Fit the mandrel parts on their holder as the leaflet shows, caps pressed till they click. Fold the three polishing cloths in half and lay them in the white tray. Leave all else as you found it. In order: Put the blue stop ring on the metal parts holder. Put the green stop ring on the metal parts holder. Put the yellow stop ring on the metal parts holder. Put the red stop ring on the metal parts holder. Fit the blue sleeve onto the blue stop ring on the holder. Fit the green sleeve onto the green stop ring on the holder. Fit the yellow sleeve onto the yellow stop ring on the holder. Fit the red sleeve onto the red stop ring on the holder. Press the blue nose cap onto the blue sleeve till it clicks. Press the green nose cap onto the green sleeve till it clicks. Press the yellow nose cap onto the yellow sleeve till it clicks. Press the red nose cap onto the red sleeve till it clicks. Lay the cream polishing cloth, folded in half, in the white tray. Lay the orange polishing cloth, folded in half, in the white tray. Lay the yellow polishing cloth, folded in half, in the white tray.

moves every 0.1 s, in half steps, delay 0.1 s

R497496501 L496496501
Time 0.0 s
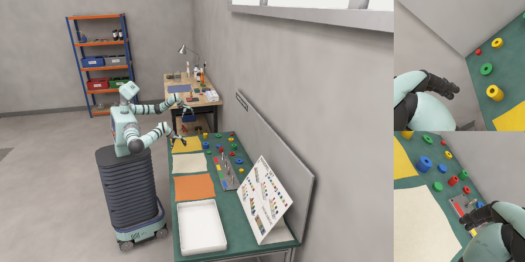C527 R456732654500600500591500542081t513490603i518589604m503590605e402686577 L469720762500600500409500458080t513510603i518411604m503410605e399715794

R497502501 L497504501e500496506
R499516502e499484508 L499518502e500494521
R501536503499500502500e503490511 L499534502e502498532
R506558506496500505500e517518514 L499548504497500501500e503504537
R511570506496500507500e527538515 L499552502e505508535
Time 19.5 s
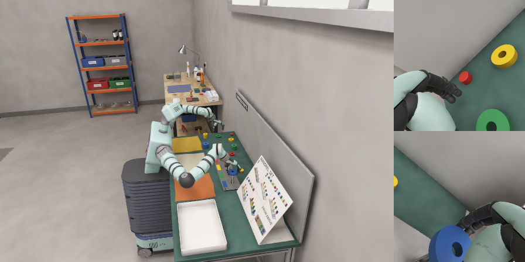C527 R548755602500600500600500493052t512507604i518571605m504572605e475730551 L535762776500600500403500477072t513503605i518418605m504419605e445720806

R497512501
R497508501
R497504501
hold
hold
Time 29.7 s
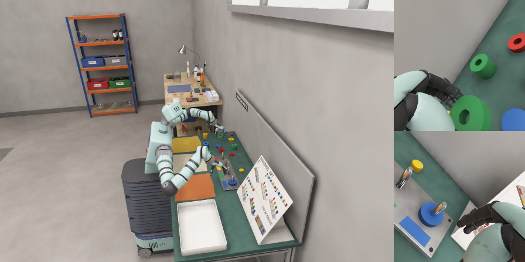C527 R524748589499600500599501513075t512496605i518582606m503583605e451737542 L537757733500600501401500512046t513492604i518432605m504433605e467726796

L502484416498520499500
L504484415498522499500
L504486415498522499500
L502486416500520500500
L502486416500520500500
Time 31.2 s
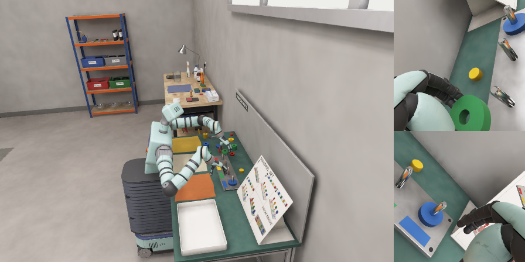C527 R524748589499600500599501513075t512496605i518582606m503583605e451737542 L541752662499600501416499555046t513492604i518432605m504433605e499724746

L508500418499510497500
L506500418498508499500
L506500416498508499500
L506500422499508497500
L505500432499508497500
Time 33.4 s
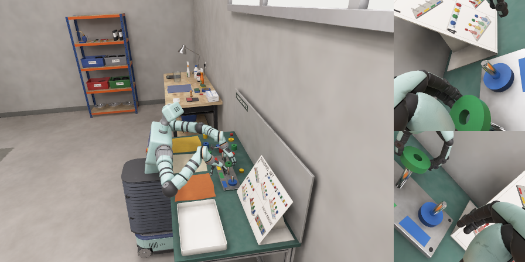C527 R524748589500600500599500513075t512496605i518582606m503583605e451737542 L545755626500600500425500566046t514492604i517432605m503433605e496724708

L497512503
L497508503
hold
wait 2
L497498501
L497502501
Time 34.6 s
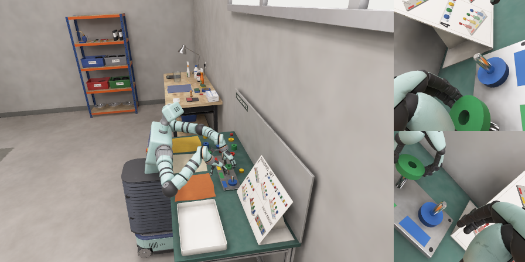C527 R524748589499600500599501513075t512496605i518582606m503583605e451737542 L545760626500600500425500566046t512492604i517432605m503433605e496727709

L497508501
L497508501
L497506503
L497506503
L497506503
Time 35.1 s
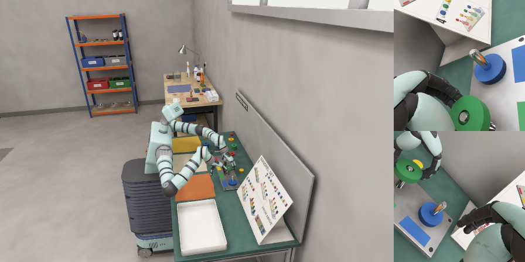C527 R524748589499600500599501513075t512496605i518582606m503583605e451737542 L545763627500600500425500566046t512492604i517432605m503433605e496729709

L497506501499500502500
L497506501
L495508503
L495508503
L497506503
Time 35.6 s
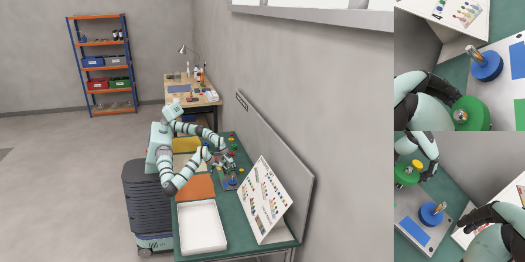C527 R524748589499600500599501513075t512496605i518582606m503583605e451737542 L545766627499600500425499566046t512492604i517432605m503433605e496731709

L497506501
L497506501
L497506503
L497508503
L497508503
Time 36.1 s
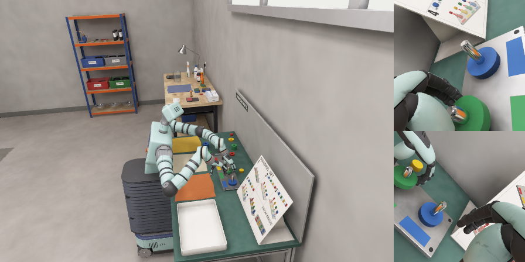C527 R524748589500600500599500513075t512496605i518582606m503583605e451737542 L545769627499600500425499566046t512492604i517432605m503433605e496732709

L497506501
L497506501
L495506503
L495506503
L497508501
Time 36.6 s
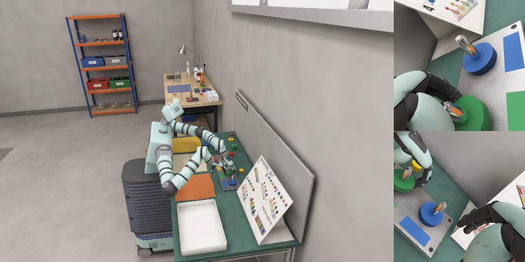C527 R524748589499600500599501513075t512496605i518582606m503583605e451737542 L545772627499600500425499566046t512492604i517432605m503433605e496734709

L497508501
L497504503
hold
hold
hold
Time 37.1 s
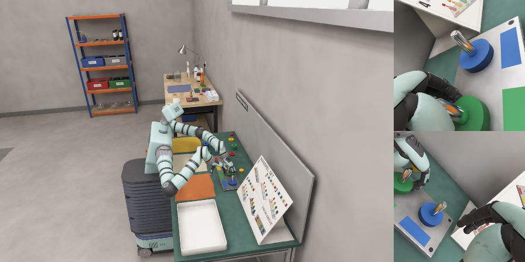C527 R524748589499600500599501513075t512496605i518582606m503583605e451737542 L545774627499600500425499566046t512492604i517432605m503433605e496735709

Lt501490499i500507499m500504499
Lt500499500i500501500m500501500
Lt500501500i500499500m500499500
Lt500501500i500498500m500498500
Lt500502500i500498500m500497500
Lt500502500i500497500m500497500
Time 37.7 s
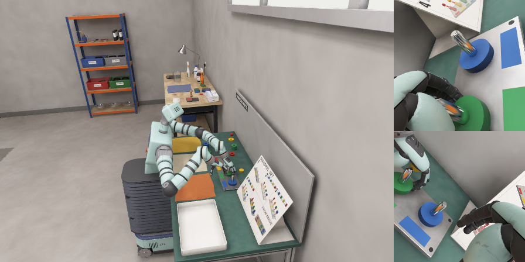C527 R524748589499600500599500513075t512496605i518582606m503583605e451737542 L545774627499600500425499566051t512494604i517430605m503431605e496735709

Lt500507500i500492500m500491500
Li500492500m500491500
hold
Lt500502500
hold
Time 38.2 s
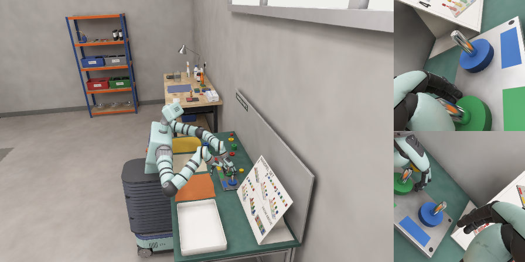C527 R524748589499600500599500513075t512496605i518582606m503583605e451737542 L545774627499600500425499566067t512501604i517421605m503421605e496735709

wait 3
L497488501
L497474501
L497458503
L495442503
L496428507
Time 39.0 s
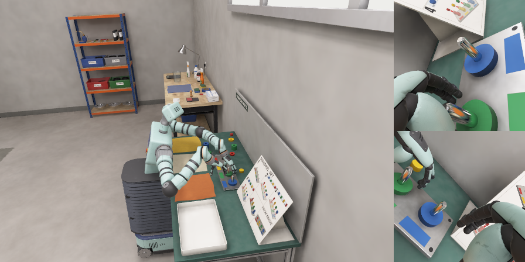C527 R524748589499600500599501513075t512496605i518582606m503583605e451737542 L545770627499600500425499566067t512501604i517421605m503421605e496733709

L498422518500498500500
L501436542500492500500
L503464568500488500500
L506484586500486500500
L506492592500484500500
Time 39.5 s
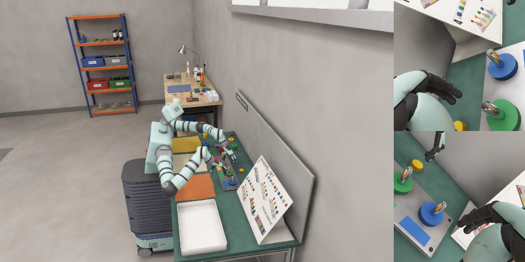C527 R523748589500600500599500513075t512496605i518582606m503583605e451737542 L545754635499600500422500562067t512501604i517421605m503421605e498725717

L504494592500484500500e506500580
L504494592500484500500
L504496592502484501500
L506496592502484501500
L508498593499486502500
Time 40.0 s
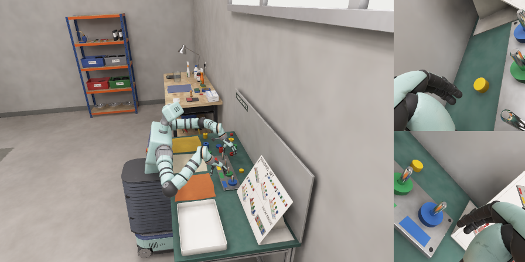C527 R524748589500600500599500513075t512496605i518582606m503583605e451737542 L548752659501600499413501550067t512501604i517421605m503421605e500726739

L506500590499486502500
L506502590502484501500
L508502591502482501500
L508504591502480501500
L508506591500480500500
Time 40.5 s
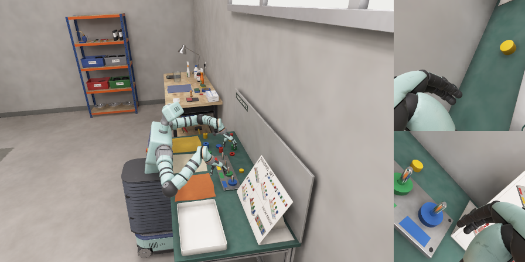C527 R524748589500600500599500513075t512496605i518582606m503583605e451737542 L551753684501600499407501536067t512501604i517421605m503421605e496727758

L509508589499482502500
L509506589501482503500
L509508589502482501500
L509508589500482500500
L509508589500484500500
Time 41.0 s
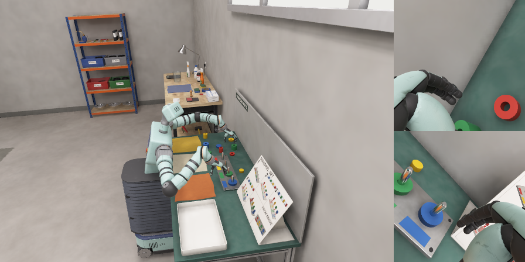C527 R524748589500600500599500513075t512496605i518582606m503583605e451737542 L554756709500600500402500519067t512501604i517421605m503421605e489728773

L511508590500484500500
L511508590500482500500
L509508589502482501500
L509508589503482499500
L510508587501482498500
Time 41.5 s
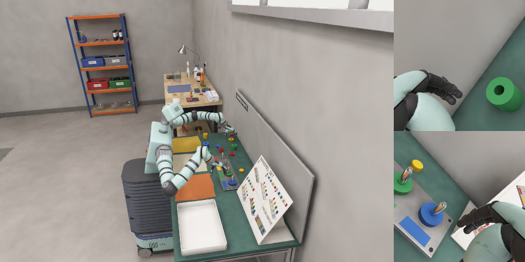C527 R524748589500600500599500513075t512496605i518582606m503583605e451737542 L558759733500600499400500503067t512501604i517421605m503421605e480729784

L508514585500482500500
L508522578500482500500
L506534561500486500500
L503546535
L499548515
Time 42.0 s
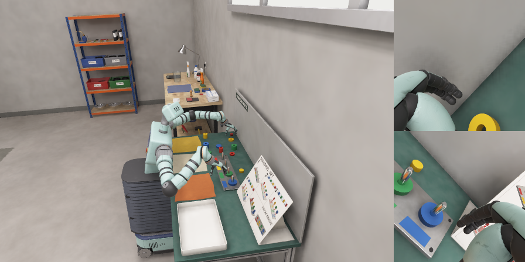C527 R524748589500600500599500513075t512496605i518582606m503583605e451737542 L561765754500600499401500487067t512501604i517421605m503421605e474731790

L499540504
L498528499
L498518499
L496514499
L497510501
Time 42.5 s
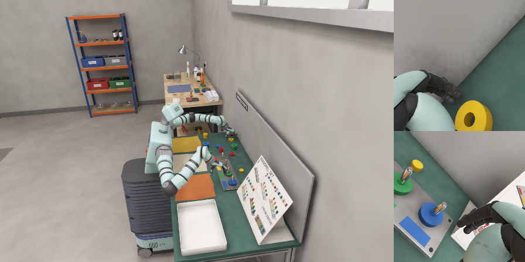C527 R524748589500600500599500513075t512496605i518582606m503583605e451737542 L562775756500600499401500487067t512501604i517421605m503421605e473736790

L497506501
L498504499
hold
hold
hold
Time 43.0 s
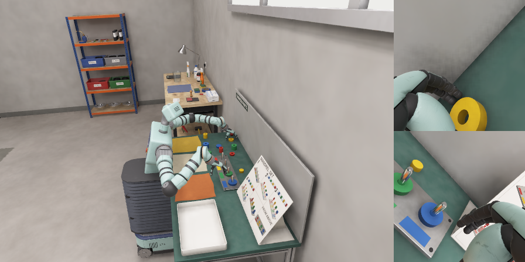C527 R524748589500600500599500513075t512496605i518582606m503583605e451737542 L562778756500600499401500487067t512501604i517421605m503421605e473738790

hold
hold
L498498499
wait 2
Lt500497500i500503500m501503500
Lt500495500i500505500m500505500
L498496499t500495500
Lt500495500i500505500m500505500
Lt500495500i500505500m500505500
L497496501t500495500i500505500m500505500
Lt500495500i500505500m500505500
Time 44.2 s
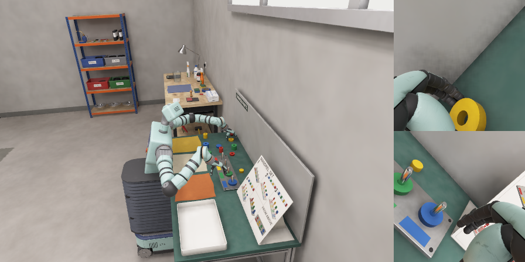C527 R524748589500600500599500513075t512496605i518582606m503583605e451737542 L562778756500600499401500487055t512495604i517428605m503427605e473738790

Lt500495500i501505500m500505500
Lt500495500i501505500m500505500
Lt500495500i500505500m500505500
Lt500501500i500499500m500505500
Lt500496500i500502500m500501500
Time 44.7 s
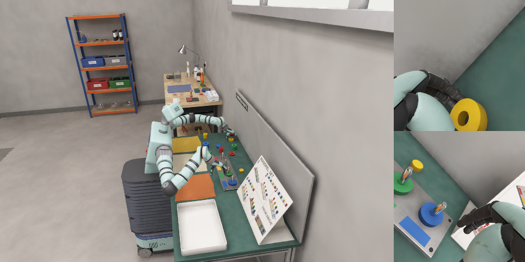C527 R524748589499600500599501513075t512496605i518582606m503583605e451737542 L562778756500600499401500487043t512490604i518434605m503434605e473738790

Lt501488499i500507499m500502499
Lt501480497i499512498m500504498
Lt501480497i499512498m500506498
Lt501480496i499513497m501508498
hold
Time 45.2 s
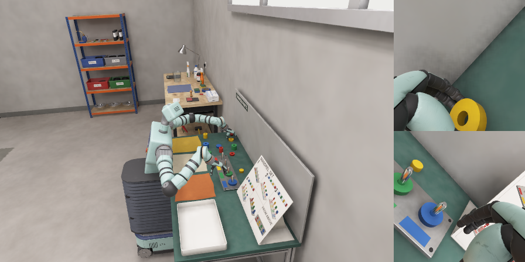C527 R524748589500600500599500513075t512496605i518582606m503583605e451737542 L562778756500600499401500487041t513488604i518435605m503434605e473738790

hold
Li500513498
hold
hold
hold
